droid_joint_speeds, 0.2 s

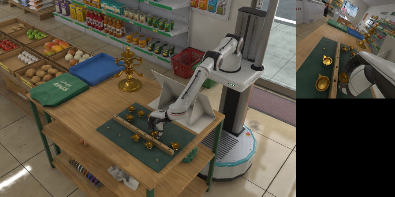R joints -11 77 32 -71 107 94, 810 -11 875, 10 -7 -99, -31 -95 3, 36, tips 22 37 176, 34 95 178, 8 94 178, -14 58 83, -31 59 75. Torso joints 585. Base. Camera 1700 793 2041, -57 -55 -61, -69 73 -1

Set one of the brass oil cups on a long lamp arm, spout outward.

[0.04, -0.35, 0.33, 0.00, -0.01, -0.03, 0.84, 0.000, 0.000, 0.000, 0.000, 0.000, 0.000, 0.000, 0.000, 0.000, -0.002, 0.005, -0.005, -0.001, 0.003, -0.008, 0.000, 0.000, 0.000, 0.00]
